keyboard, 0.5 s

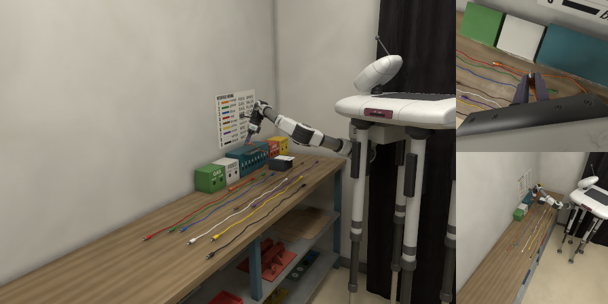R 78 441 1837, -42 91 5, 9 -1 100, 14. Base. Camera 668, -2 26 97, 100 7 0

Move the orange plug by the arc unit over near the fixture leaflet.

> a11 r48 w1 q11 x14
